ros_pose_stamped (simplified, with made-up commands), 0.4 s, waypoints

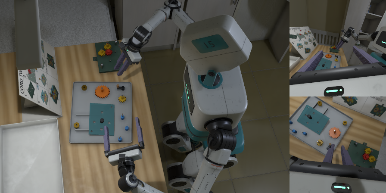R 428 -265 109, 42 15 -90, 34 -94 0, 28. L 438 108 259, 2 -99 -10, -94 -6 33, 128. Base. Camera 491 847 1814, -9 -49 -87, -99 10 5
right_pose: {position: {x: 0.4281, y: -0.2649, z: 0.1092}, orientation: {x: -0.959, y: -0.168, z: -0.225, w: 0.039}}
right_gripper: {position: 0.0282}
left_pose: {position: {x: 0.4375, y: 0.1075, z: 0.2592}, orientation: {x: 0.611, y: -0.421, z: 0.392, w: 0.543}}
left_gripper: {position: 0.1280}
base: {forward: 0.0000, left: 0.0000, turn_left: 0.000}

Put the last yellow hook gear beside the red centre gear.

right_pose: {position: {x: 0.4031, y: -0.1749, z: 0.0859}, orientation: {x: -0.908, y: -0.348, z: -0.220, w: 0.084}}
left_pose: {position: {x: 0.4375, y: 0.1076, z: 0.2592}, orientation: {x: 0.612, y: -0.421, z: 0.393, w: 0.542}}
base: {forward: -0.0001, left: 0.0000, turn_left: 0.000}
